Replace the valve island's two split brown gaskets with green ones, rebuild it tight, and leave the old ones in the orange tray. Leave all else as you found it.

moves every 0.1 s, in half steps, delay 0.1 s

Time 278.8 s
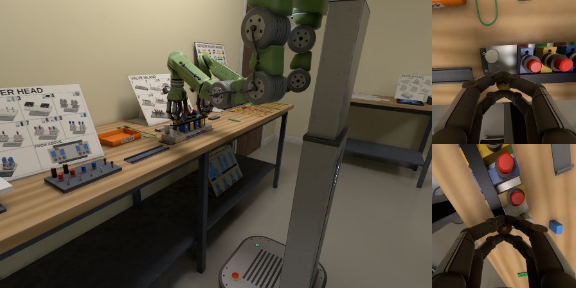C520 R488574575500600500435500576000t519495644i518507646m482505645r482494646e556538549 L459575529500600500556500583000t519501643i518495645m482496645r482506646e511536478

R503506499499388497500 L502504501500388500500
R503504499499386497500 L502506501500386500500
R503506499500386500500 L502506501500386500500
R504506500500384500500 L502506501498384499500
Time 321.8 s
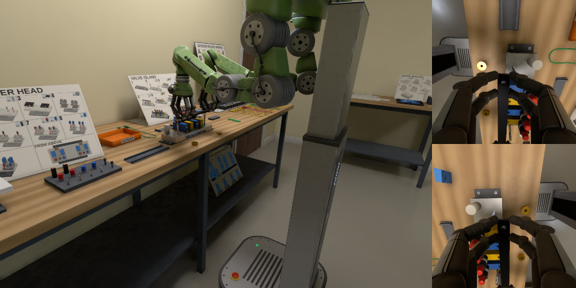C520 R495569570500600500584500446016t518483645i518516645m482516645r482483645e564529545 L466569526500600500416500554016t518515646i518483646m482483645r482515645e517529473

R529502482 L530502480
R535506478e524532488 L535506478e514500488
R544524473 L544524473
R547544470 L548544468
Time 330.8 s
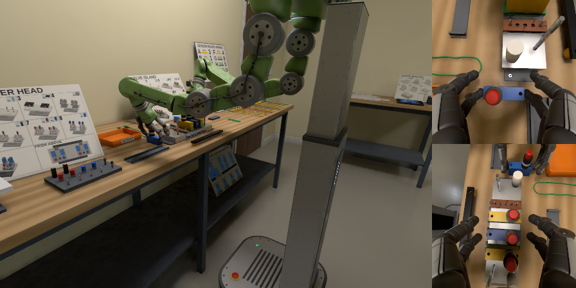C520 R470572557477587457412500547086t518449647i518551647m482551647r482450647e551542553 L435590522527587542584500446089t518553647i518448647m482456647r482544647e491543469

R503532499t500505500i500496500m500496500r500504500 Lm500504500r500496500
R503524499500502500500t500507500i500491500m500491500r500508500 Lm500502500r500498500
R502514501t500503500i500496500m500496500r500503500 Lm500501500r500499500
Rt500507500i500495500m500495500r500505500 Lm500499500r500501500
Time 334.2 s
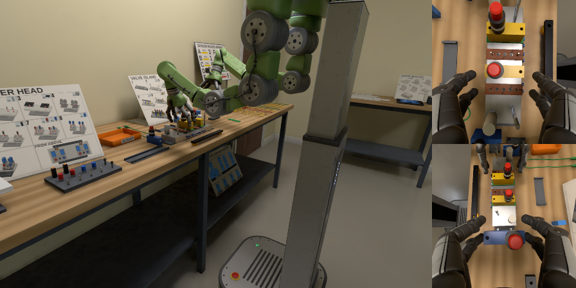C520 R491558589473586458416500554061t518461647i518538647m482543647r482457647e561529565 L462579545521592532584500446098t518557647i518443647m482443647r482556647e506544478

R514568519m500472495r500528495e502516505 L502532496t500493500i500508501m500508501r500492501e503516497
R507584505m500471494r500529495 L499512497t500497500i500503500m500503500r500497500
R503596499r500529494 Lt500501500i500502500m500502500r500498500
R502590496m500470494r500530494 L501500498t500498500i500506500m500506500r500493500
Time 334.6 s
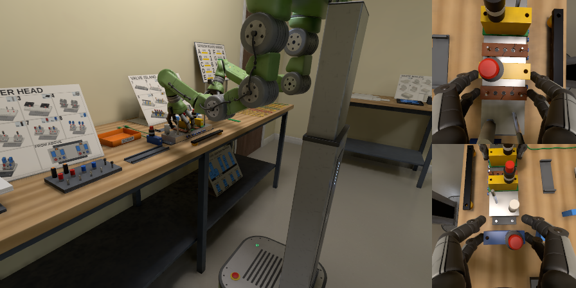C520 R494573595473586457416501554061t518461647i518538647m482543647r482457647e563533566 L463587545520593531584500446086t518551647i518449647m482448647r482552647e507548477

R501572498r500531494 Lt500495500i500509500m500509500r500490500
R501548498m500469493r500532493 Lt500493500i500510500m500511500r500488500
R501526498t500496500i500504500m500472494r500529495 Lt500502500i500495500m500500499r500500499
R502510496t500490500i500510500m500478496r500523496
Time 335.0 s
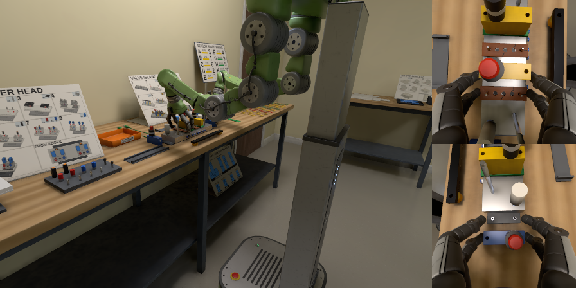C520 R494590595473586458416501554061t518461647i518538647m482543647r482457647e564541565 L462587545520593532584500446075t518546647i518456647m482449647r482551647e507548477

R501502498t500486500i500514500m500483498r500517498 L502498496i500492499
Rt500490500m500485499r500515499 Li500497499m500502500r500499500
Rm500487499r500514499
Rm500489500r500512500
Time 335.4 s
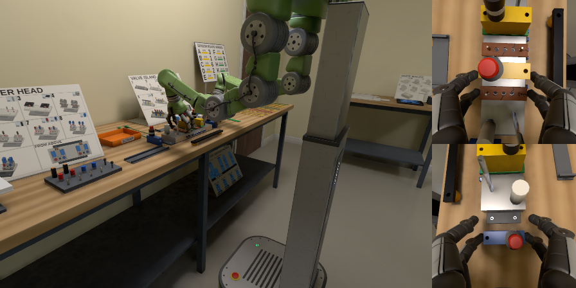C520 R494591595473587458416500554087t518448647i518551647m482543647r482456647e564541565 L463587545520593532584500446087t518551647i518448647m482448646r482552646e508548477

Rm500490500r500510500 Lr500498501
Rm500492500r500509500 Lm500503501
Rm500494500r500507500
Rm500496500r500506500
Rm500498500r500504500 Lr500497500
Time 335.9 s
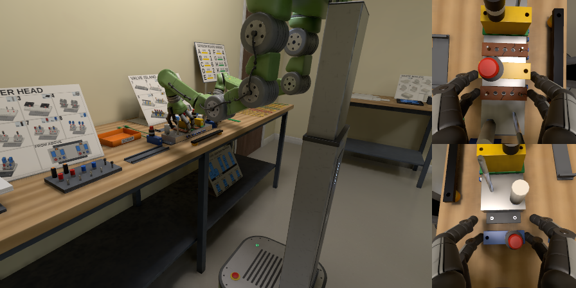C520 R494591595473587458416500554090t518447647i518553647m482544647r482456647e564541565 L462587545520593532584500446087t518551647i518449646m482448647r482552647e507548477

Rm500499500r500502500 Lm500503500
Rm500501500r500501500
Rm500502500r500499500 Lr500497500
Rm500503500r500498500
Rm500505500r500497500 Lm500503500
Rm500506500r500495500 Lr500496500
Rr500494500
Lm500504500
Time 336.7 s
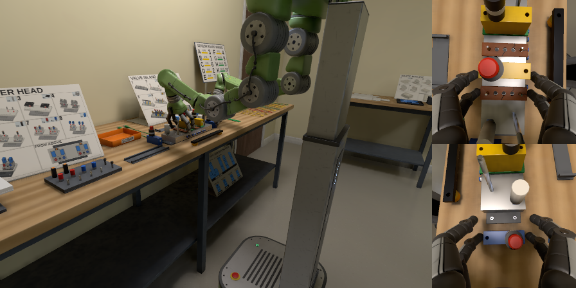C520 R494591595473587458416500554090t518447647i518553647m482550647r482452647e564541565 L462587545520593532584500446087t518551647i518449646m482449647r482552647e507548477

hold
Rm500501500 Lt500498500i500502500m500502500r500498500
Lt500497500i500506500m500506500r500494500
Lt500493500i500511500m500511500r500489500
Lt500494500i500510500m500512500r500488500
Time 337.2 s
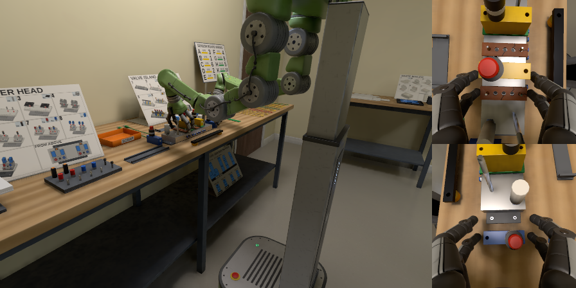C520 R494591595473587458416500554090t518447647i518553647m482552647r482448647e564541565 L462587545520593532584500446085t518550647i518450646m482448647r482552646e507548477

hold
Lt500504499i500494500m500502500r500498500
Lt500505499i500493500r500497500
Li500493500m500503500
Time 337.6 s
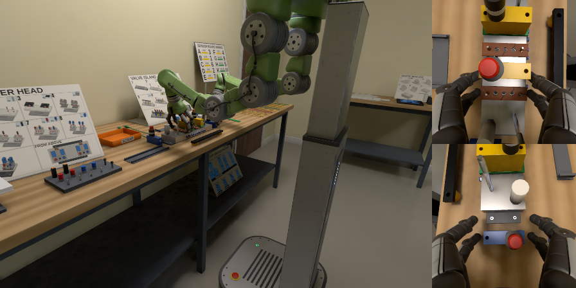C520 R494591595473587458416500554090t518447647i518553647m482552647r482448647e564541565 L462587545520593532584500446075t518546647i518455647m482449646r482551646e507548477

Lt500501500i500498500
Li500501500m500505501r500495501
hold
Lm500506500r500494500
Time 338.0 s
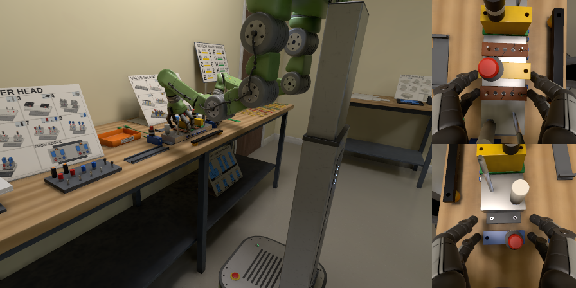C520 R494591595473587458416500554090t518447647i518553647m482552647r482448647e564541565 L462587545520593532584500446084t518550646i518450647m482449647r482551647e507548477

L499500497m500506500r500494500
hold
Lm500506500r500493500
Lm500507500r500492500
hold
R502494496 L501494498m500507500r500491500
R502484496 L501486498m500508500
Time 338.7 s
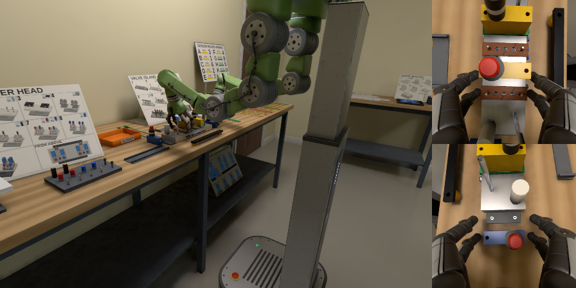C520 R494591595473587458416500554090t518447647i518553647m482552647r482448647e564541565 L462588545520593532584500446083t518550646i518451647m482449646r482551646e507548477

R501470498t500496500i500504500m500505500r500495500 L501472498
R501454498 L502460496r500490500
R498442490 L502452496500498500500t500496500i500505500m500502500r500497500
R491434481 L501446492500492500500m500501500r500499500
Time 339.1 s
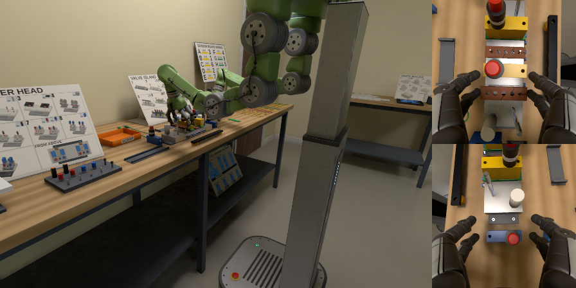C520 R494583595473587458416500554096t518444647i518556647m482556647r482444647e564539565 L462581545520593532584500446083t518549646i518451647m482449646r482551646e507546478

R481440466503500499500 L498438478500482500500t500496500i500505500
R471458449505500498500e483500482 L492430456500474500500m500501500
R459474431506500496500e477512477 L487430432500470500500
R448482416507500494500 L481444414500468500500t500504500
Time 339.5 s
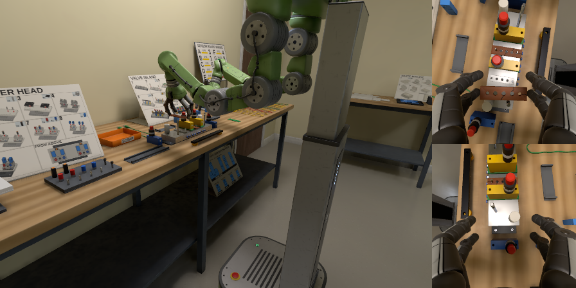C520 R489573587474588461416499555097t518443647i518556647m482557647r482443647e562537562 L461567539515593535591501459073t518545646i518456647m482448646r482552646e507542475

R443486407507498494500 L478460402499468497500t500500501i500505500m500507501r500493501
R443488407507498494500e481504483 L477474398499470497500t500495500i500511499m500513500r500487500e522478453
R446494415506500496500e469504470 L478484400498474499500e525482456
R454502427505500498500e474506474 L480490403498476499500r500488500e522490463
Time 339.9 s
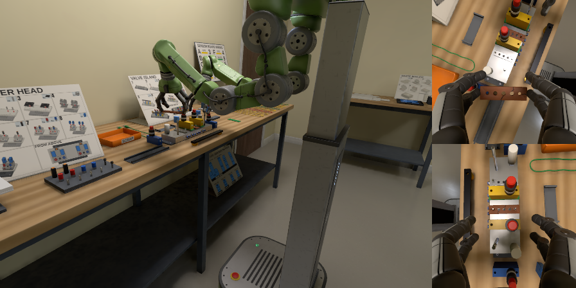C520 R477570568478591465416501554097t518443647i518556647m482557647r482443647e556538556 L456559518507592538598500481064t518543647i518463646m482449646r482551646e512539466

R467522443505500498500e483514478 L483496420498480499500m500512500e516494472
R479542463e492520484 L489498443498486499500t500502500i500491501m500509500r500491500
R489560480 L496500468498492499500i500490501m500511500r500490500
R498564495 L501500487m500512500r500488500
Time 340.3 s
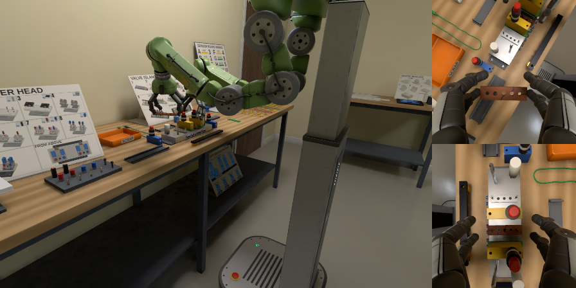C520 R470577557480593468416501554097t518443647i518556647m482557647r482443647e552540551 L452558503502592538600500494064t518542646i518462646m482449646r482551646e516537459

R503552499t500503500i500498500m500497500r500503500 L501498498m500514500r500487500
R504534500t500506500i500494500m500496500r500504500 Lm500516500r500485500
R502518501t500502500i500498500m500500499r500500499 Lm500517500r500484500
Ri500499500m500500499r500501500 Lm500518499r500482499
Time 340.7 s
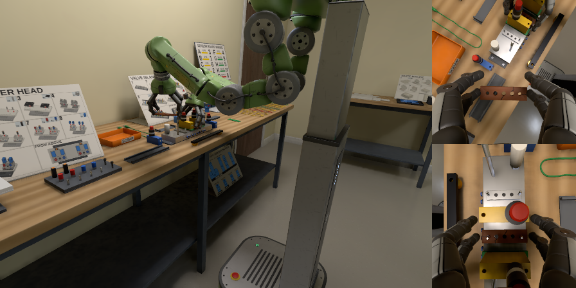C520 R470587556480593468416501554090t518447647i518553647m482554647r482446647e553545550 L452558503502593538600500495070t518543646i518457647m482449646r482551646e516537459

R503500499502500501500t500503500i500494500m500494500r500507500 Lm500520499r500481499
Rt500499500i500499500m500498500r500502500 Lm500521499r500479499
Rt500504500i500492500m500492500r500508500 Lm500522499r500478499
Rt500506500i500490500m500489500r500510500 Lm500524498r500477498
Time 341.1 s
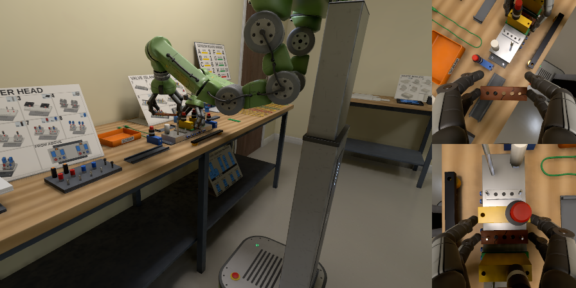C520 R470587556480593469416500554087t518448647i518550647m482553647r482448647e553546549 L452558502502593538600500495070t518543646i518457647m482450646r482550646e516537459

Ri500490500 Lm500525498r500475498
Rt500505500i500492500m500489500r500511500 Lm500526498r500474498
Lm500527498r500473498
Rt500497500i500506500m500498500r500502500 Lm500529497r500471497
